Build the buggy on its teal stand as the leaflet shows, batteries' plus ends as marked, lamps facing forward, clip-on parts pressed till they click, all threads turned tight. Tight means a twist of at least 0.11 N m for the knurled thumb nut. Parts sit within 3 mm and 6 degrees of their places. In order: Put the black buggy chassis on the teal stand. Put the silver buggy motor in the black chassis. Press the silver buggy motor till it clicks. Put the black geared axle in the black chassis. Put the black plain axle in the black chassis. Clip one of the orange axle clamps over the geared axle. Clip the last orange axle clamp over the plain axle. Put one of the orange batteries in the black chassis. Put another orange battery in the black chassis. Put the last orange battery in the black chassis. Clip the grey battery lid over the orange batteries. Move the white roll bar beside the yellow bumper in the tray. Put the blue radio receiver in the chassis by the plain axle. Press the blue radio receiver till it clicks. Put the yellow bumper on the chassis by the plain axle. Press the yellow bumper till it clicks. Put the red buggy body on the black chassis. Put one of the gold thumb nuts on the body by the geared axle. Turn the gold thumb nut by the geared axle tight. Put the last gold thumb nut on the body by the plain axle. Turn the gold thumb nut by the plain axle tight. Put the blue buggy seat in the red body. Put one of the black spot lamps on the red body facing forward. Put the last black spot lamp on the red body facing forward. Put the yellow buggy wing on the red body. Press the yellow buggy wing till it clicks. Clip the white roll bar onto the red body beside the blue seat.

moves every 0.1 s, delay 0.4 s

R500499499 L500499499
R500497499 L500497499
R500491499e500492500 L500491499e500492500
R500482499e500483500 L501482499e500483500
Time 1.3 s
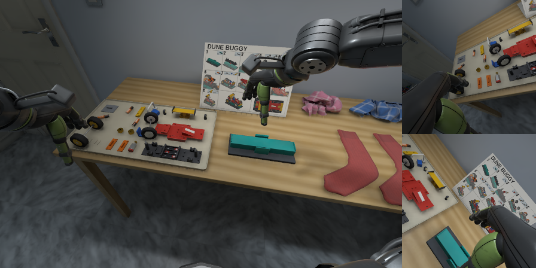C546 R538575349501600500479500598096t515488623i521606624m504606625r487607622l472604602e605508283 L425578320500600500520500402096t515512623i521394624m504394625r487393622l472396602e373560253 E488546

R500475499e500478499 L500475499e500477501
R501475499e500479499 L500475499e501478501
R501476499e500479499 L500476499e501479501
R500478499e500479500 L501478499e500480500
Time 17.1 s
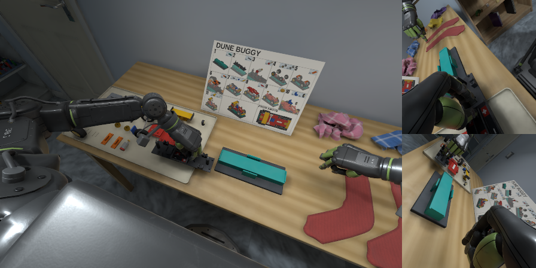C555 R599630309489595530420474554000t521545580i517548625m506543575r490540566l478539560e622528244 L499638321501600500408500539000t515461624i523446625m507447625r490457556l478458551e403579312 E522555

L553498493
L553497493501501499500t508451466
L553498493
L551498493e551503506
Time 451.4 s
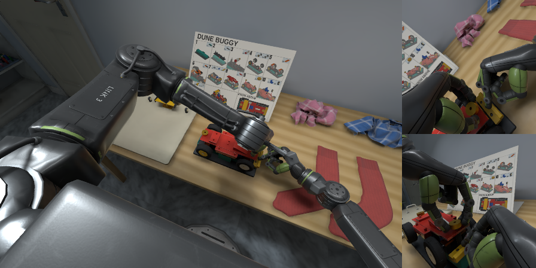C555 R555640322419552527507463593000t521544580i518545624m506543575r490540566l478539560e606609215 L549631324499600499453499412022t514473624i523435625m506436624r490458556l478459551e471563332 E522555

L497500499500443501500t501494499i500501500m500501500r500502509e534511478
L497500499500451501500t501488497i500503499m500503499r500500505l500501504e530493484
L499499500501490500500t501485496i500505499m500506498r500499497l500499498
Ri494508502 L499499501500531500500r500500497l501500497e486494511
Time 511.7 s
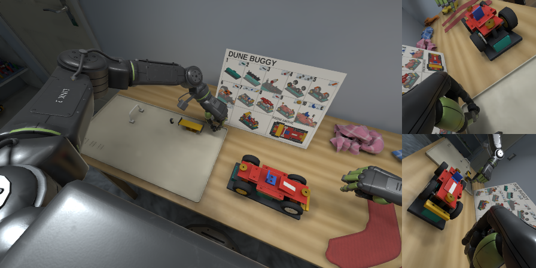C555 R608629290489595529419475553000t521544580i517548625m506543575r490540566l478539560e627569194 L516638353500600499408501540000t515464624i516441625m506456563r490458557l478458551e434561332 E522555

L538483463e529483504
L537484463
L536485463
L538483463501500499500e537480498
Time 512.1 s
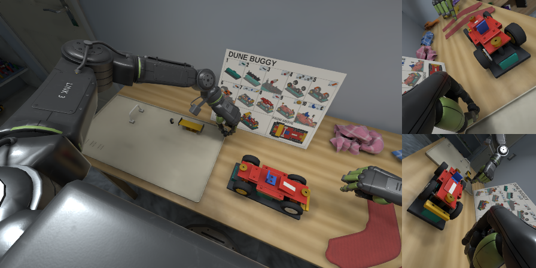C555 R608629290489595529419474553000t521544580i517548625m506543575r490540566l478539560e626570195 L530632340500600500408500540001t515464624i516441625m506455562r490458556l478458551e442555335 E522555

L537485463e542479495
L538485463
L536487463500501500500
L533487467
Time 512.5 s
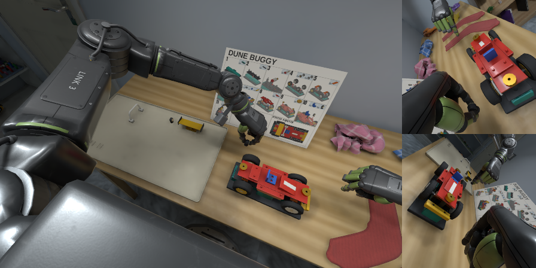C555 R608628290489595529419475553000t521544580i517548625m506543575r490540566l478539560e626569194 L545625326500600501409499540001t515464624i516441625m506455562r490458556l478458551e457545335 E522555

L528490473e534488488
L519497481e524494491
L510503489
L503506494
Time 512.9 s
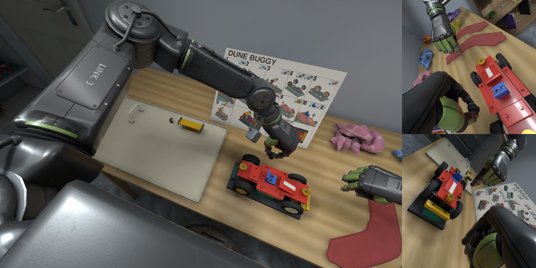C555 R607628290489595529419474553000t521544580i517548625m506543575r490540566l478539560e626569194 L561620311499600501409499541001t515464624i516441625m506455562r490458556l478458551e473539331 E522555

hold
hold
hold
L497500500498499501500
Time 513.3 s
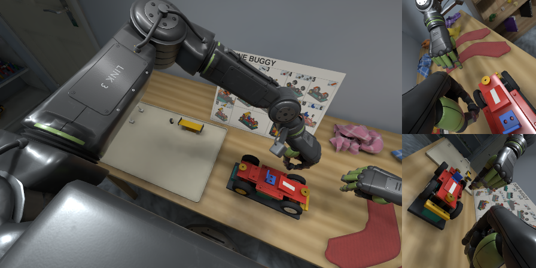C555 R607629290489595529419474553000t521544580i517548625m506543575r490540566l478539560e626570195 L568621304499600501409499541001t515464624i516441625m506455562r490458556l478458551e480538328 E522555

L496502500496499502500
L497508500
L498514500
L498513499
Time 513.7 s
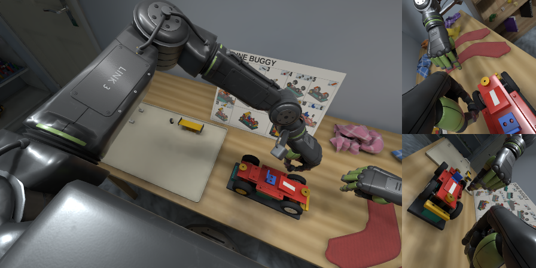C555 R607629290489595529419474553000t521544580i517548625m506543575r490540566l478539560e626570195 L568621304498600499409499541001t515464624i516441625m506455562r490458556l478458551e480539328 E522555

L499509499
L499504499
hold
hold
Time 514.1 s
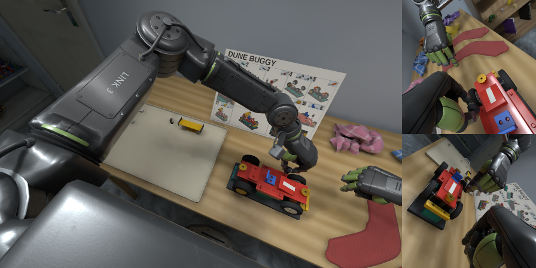C555 R607629290489595529419474553000t521544580i517548625m506543575r490540566l478539560e626570195 L568626303498600497409499541001t515464624i516441625m506455562r490458556l478458551e480544329 E522555

hold
L499500500
L499501500500500499500
L498502499
L498502499
L499502500
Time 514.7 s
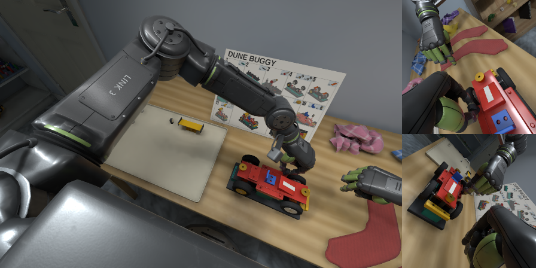C555 R607629290489595529419475553000t521544580i517548625m506543575r490540566l478539560e626569195 L568627303498600498409499540001t515464624i516441625m506455562r490458556l478458551e481545329 E522555

L499503500
L498503499
L498503499
hold
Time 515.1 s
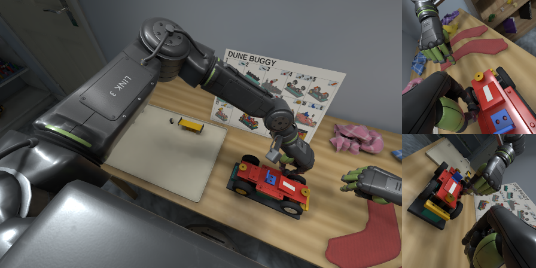C555 R607629290489595529419475553000t521544580i517548625m506543575r490540566l478539560e626570195 L568629304499600497409500540001t515464624i516441625m506455562r490458556l478458551e480546329 E522555

hold
L499499500t500494498i501506498r500499500
Lt500498499i500502499
Lt500501500i500499500r500501500
